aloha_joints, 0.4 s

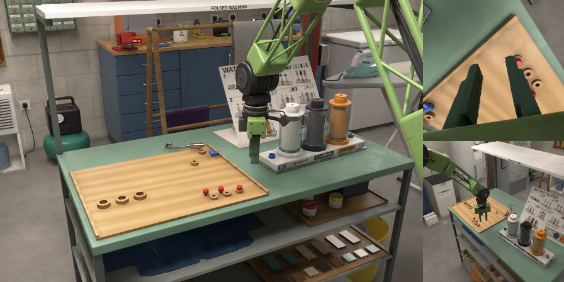R joints -9 32 107 0 41 116, 792 119 87, 0 0 -100, -96 29 0, 32. Torso joints 546. Base. Camera -223 540 592, 89 -26 -38, -28 -96 0
[-0.162, 0.560, 1.868, -0.001, 0.713, 2.025, 0.31, 0.546, 0.000, 0.000, 0.000]

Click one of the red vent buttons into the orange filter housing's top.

[-0.234, 0.598, 1.930, -0.002, 0.610, 1.910, 0.31, 0.546, 0.000, 0.000, 0.000]
